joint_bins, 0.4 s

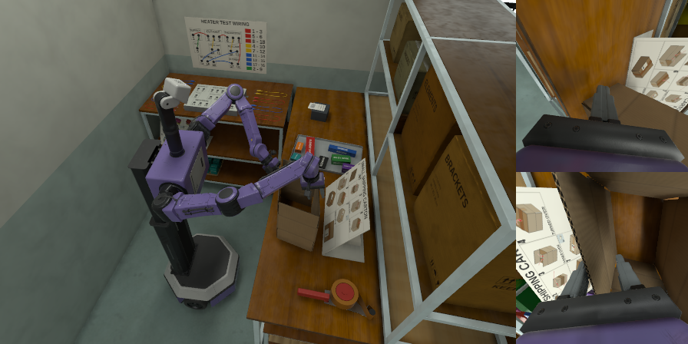R joints 110 9 83 43 -46 -105 -24, 683 -84 265, 26 7 -96, -97 -1 -26, 50. L joints 131 51 28 128 -145 -35 12, 532 174 74, 69 -30 -66, 60 -26 75, 0. Torso joints 782. Base. Camera 548 -939 1276, -10 69 -72, 99 13 -1

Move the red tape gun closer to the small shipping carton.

146 131 129 131 143 113 137 136 128 123 131 124 135 124 132 0 128 128 128 128
